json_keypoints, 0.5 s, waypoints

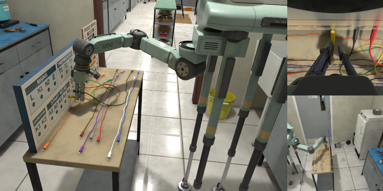R 742 79 849, 14 0 -99, 0 -100 0, 19. Base. Camera 364 1019 1410, 6 -87 -49, -99 -10 4
{"arm": {"points": [725.1, 78.9, 967.8, 742.0, 98.1, 849.0, 742.0, 59.5, 849.0]}, "base": [0.0, 0.0, 0.000]}

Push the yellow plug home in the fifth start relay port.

{"arm": {"points": [739.6, 77.5, 965.6, 762.2, 97.4, 847.9, 762.1, 59.0, 847.6]}, "base": [-0.3, 0.0, 0.000]}
